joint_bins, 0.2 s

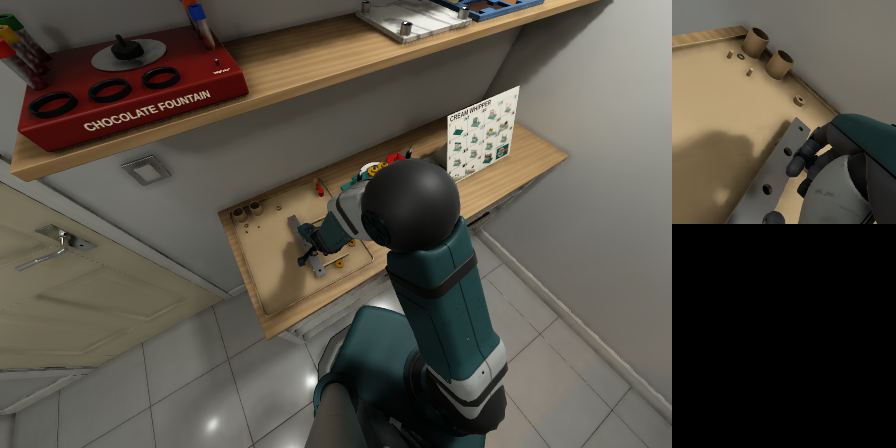R joints -64 35 126 -18 6, 262 451 58, -6 4 -100, 52 85 0, 23, tips 16 21 106, 17 74 108, 6 44 75. Torso joints 704. Base. Head 27 59. Camera 0 205 780, 46 24 -86, 46 -89 0

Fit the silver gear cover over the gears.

128 129 128 128 128 61 128 128 128 128 128 128 128 128 128 128 128 128 128 128 128
